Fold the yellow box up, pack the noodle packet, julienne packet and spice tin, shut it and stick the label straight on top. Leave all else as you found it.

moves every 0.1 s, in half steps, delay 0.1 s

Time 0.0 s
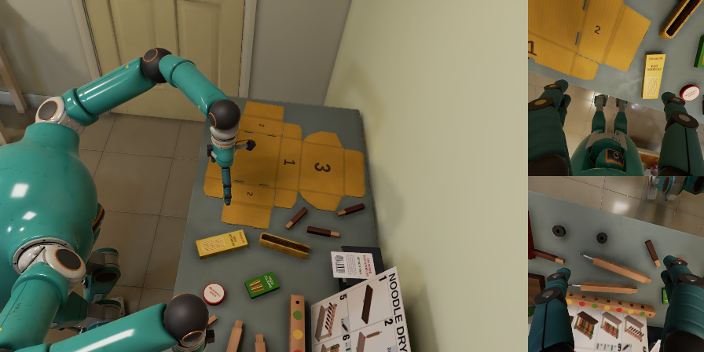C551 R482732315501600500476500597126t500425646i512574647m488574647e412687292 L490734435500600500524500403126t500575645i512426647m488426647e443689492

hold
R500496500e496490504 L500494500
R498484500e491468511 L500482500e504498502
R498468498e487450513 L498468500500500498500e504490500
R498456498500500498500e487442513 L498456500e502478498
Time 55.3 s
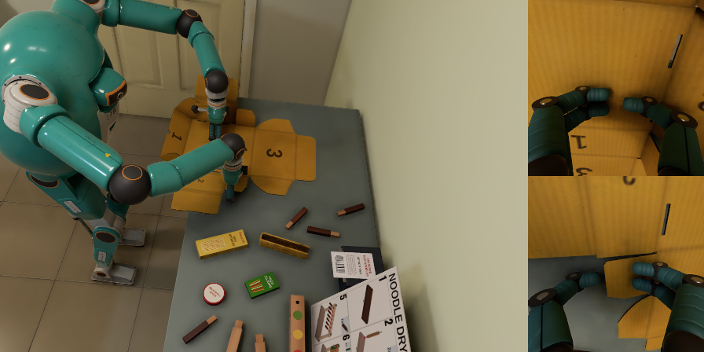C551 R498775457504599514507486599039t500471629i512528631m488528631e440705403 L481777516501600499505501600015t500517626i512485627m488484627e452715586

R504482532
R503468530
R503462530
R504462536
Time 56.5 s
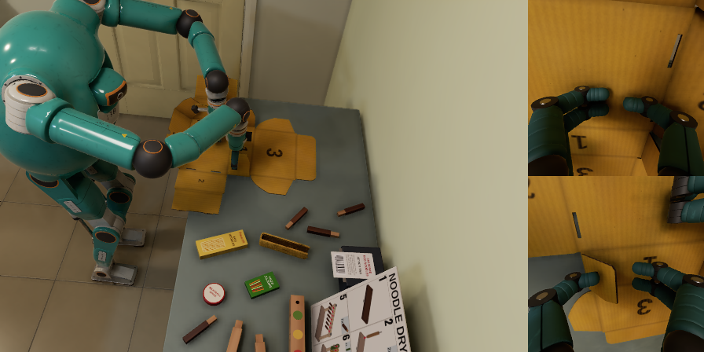C551 R500768485504599514507486599040t500471630i512528631m488528631e449702421 L481777516501600499505501600016t500517626i512484627m488484627e452715586

R502508504
R502470480
R499456454
R497464434
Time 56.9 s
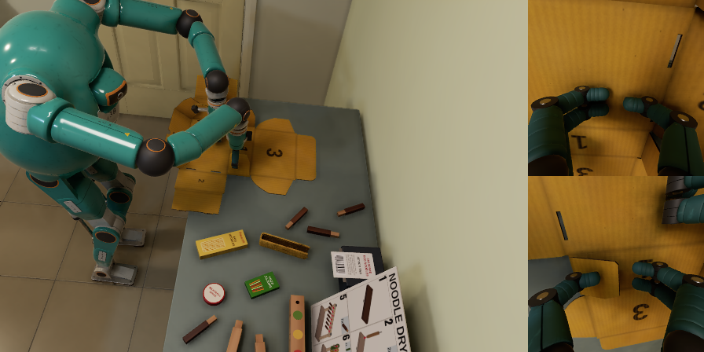C551 R501768486504599514507486599039t500471629i512528631m488528631e450703422 L481777516501600499505501600016t500517626i512484627m488484627e452715586

R496458432
R498444444t500499500
R500454466
R501480488
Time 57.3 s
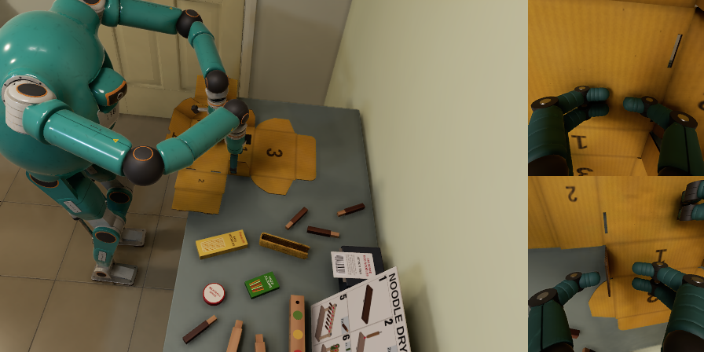C551 R499758472505599514507486599039t500471629i512528631m488528631e445697411 L481777516501600499505501600016t500517626i512484627m488484627e452715586

hold
R502502500
hold
R502502500
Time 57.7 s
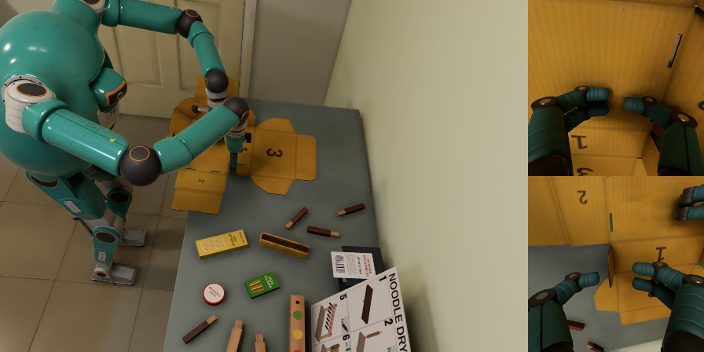C551 R499755471504599514507486599040t500471629i512528631m488528631e445696410 L481777516501600499505501600016t500517626i512484627m488484628e452715586

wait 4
R500502500
hold
R502502500
hold
R502498496502502500500 L497510494
R500488482506510501500e487490477 L495490474502502502500
R496480468512518501500e478488462 L495470456502504502500
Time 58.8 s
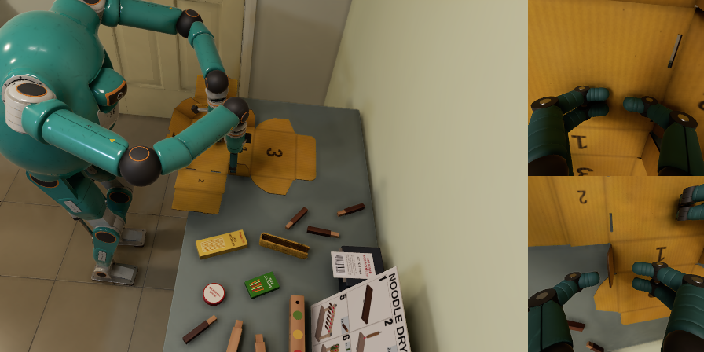C551 R499755470505599514508485599040t500471629i512528631m488528631e445696409 L481777516501600499505501600017t500518627i512484628m488484628e452715585

R496476462514522500500e473490457 L496454448
R494476462512522501500 L495454452500502502500t500501500i500499501m500499501
R494480464512520501500 L495476472
R497480472512518501500 L499490490
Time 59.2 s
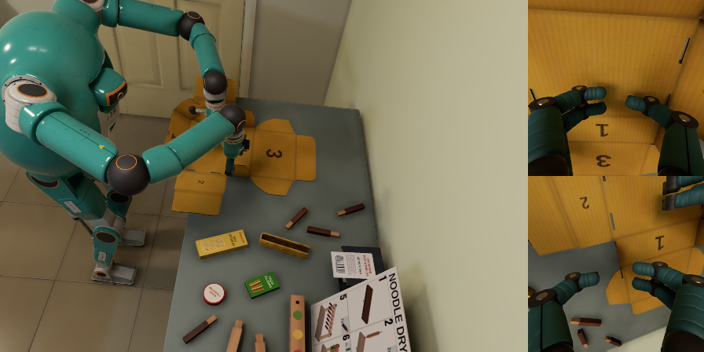C551 R498750463507597522523477595040t500471629i512528631m488528631e439694400 L480769505500600500507500600023t500521630i512480630m488480630e455711576

R498492484
hold
hold
L500502500
hold
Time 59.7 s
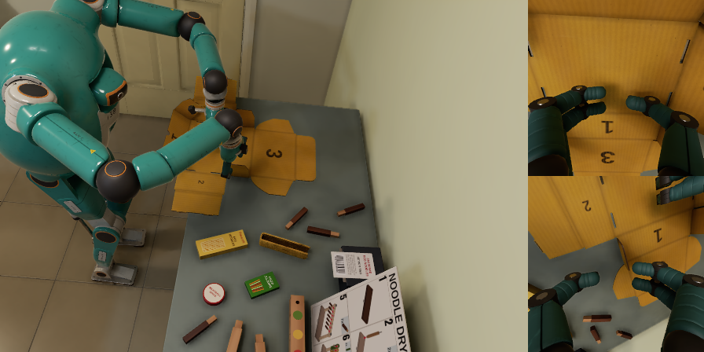C551 R498747459509596527530472591040t500471629i512528631m488528631e436693396 L479767504499600500507500600024t500521629i512480631m488480631e455710575

hold
R500502498 L498502500
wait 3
Rt500495503i500505503m500505503
Rt500475510i500525511m500525511
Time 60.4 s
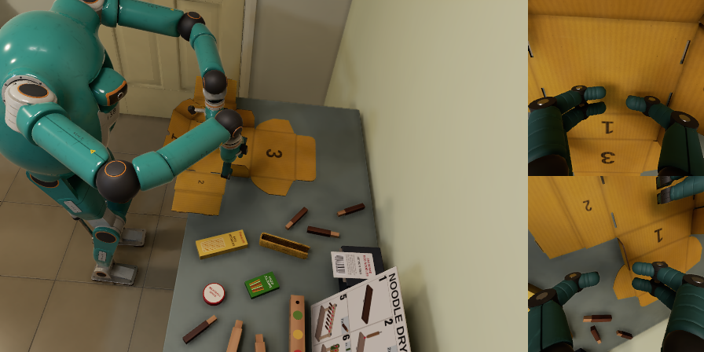C551 R498747459509596527530472591040t500471629i512528631m488528631e436693396 L479767504499600500507500600024t500521629i512480631m488480631e455711575

Rt500450507i500553508m500553508
Rt500441495i500562496m500562496
Rt500454488i500549487m500549487
hold
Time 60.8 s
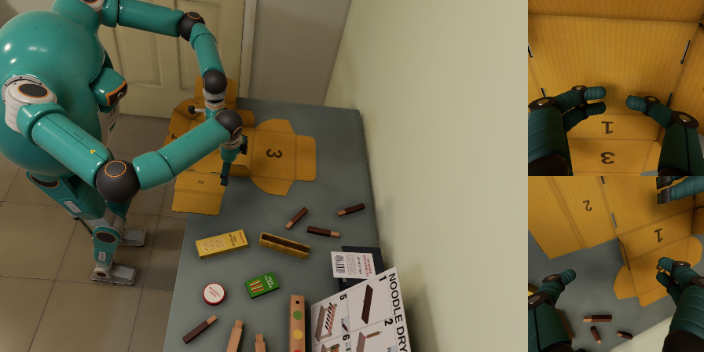C551 R498747459509596527530472591126t500425639i512576641m488576641e436693396 L479767504499600500507500600024t500521629i512480631m488480631e455711575

Rt500488492i500510493
Rt500495496
Rm500501499
Lt500504504i500496504m500496504
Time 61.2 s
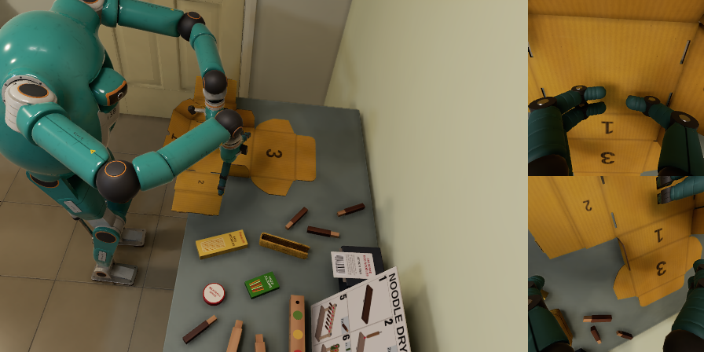C551 R498747459509596527530472591126t500400627i512601629m488602629e436693396 L479767504499600500507500600024t500521629i512480631m488480631e455711575

Lt500514512i500483513m500483513
Lt500534517i500464517m500464517
Lt500544512i500454511m500454511
Lt500535505i500468504m500468504
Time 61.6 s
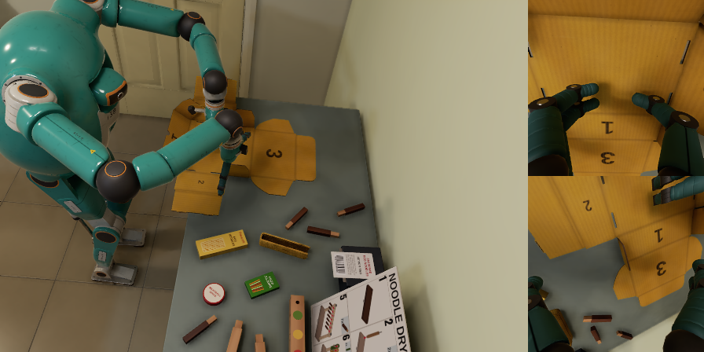C551 R498747459509596527530472591126t500398626i512601630m488602629e436693396 L479767504499600500507500600057t500537642i512462644m488463644e455711575

hold
Lt500510498i500492498m500492498
hold
Rt500502501i500498501m500498501 Lt500501499i500499499m500499499
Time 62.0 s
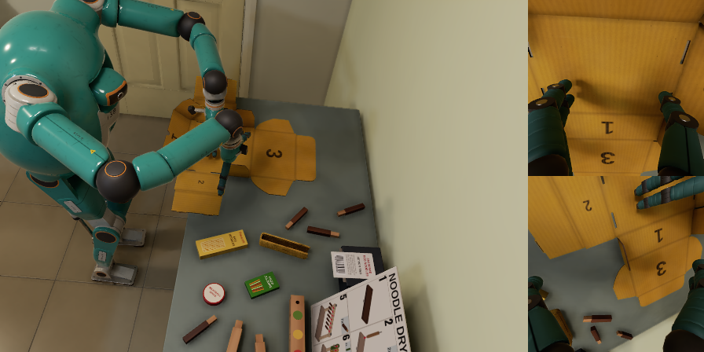C551 R498747459509596527530472591126t500398626i512601630m488602629e436693396 L479767504499600500507500600125t500572647i512430648m488430648e455711575

R498502502503508508500t500505505i500494504m500494504 L500500498t500490500i500510500m500509500
R499504506506518517500 L500502496t500488500i500512500m500511500
R499504508509524523500t500505504i500494503m500494503 L499502494t500489499i500511499m500510499
R501502508511524523500t500505504m500495503 L499504494t500492499i500510499m500510499
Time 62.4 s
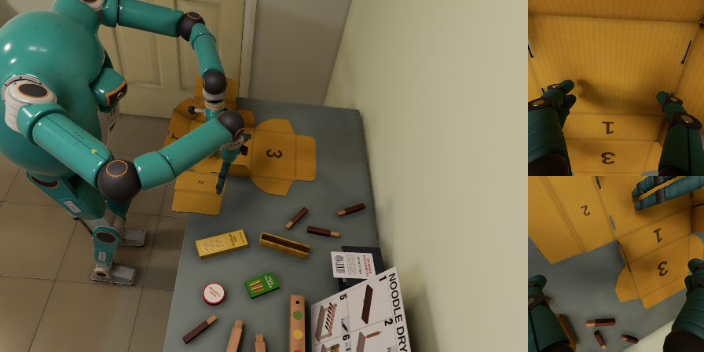C551 R498748460505596529538472588126t500402629i512596633m488598632e437694397 L479767504499600500507500600112t500566646i512436647m488436647e455711575

R499504508509524523500i500499500m500498501 L499502494t500494500i500504500m500504500
R499504508509524523500t500499500i500499501m500499501 L500502496t500495500i500505500m500505500
R499504508509524523500t500501501i500497502m500498502 L502502496t500502501
R499504506509524523500t500506504i500493504m500494504 L501504494500502498500t500506500i500501500m500501500
